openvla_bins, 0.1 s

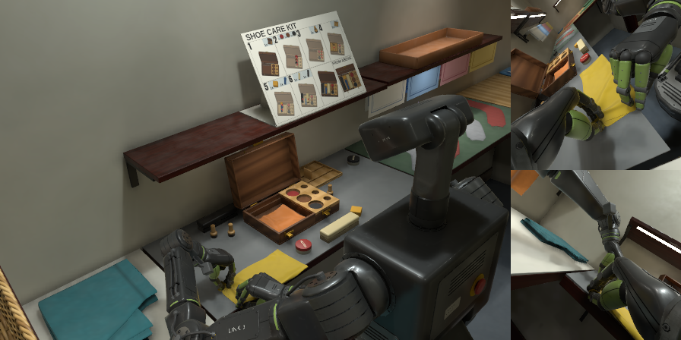R -38 354 1227, -60 51 62, -69 -73 -7, 0, tips 14 36 125, 24 47 125, 6 50 125, -9 41 57, -21 41 52. L -87 320 1290, 10 86 50, -76 39 -51, 2, tips 15 -39 124, 24 -55 126, 6 -56 125, -10 -41 59, -21 -40 54. Base. Camera 913, -6 -87 -48

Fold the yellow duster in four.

128 128 128 128 128 128 0 128 128 128 128 128 128 128 128 128 127 129 127 128 129 128 127 127 127 127 127 130 112 128 129 128 128 127 128 128 127 128 128 128 128 128 128 128 128 128 128
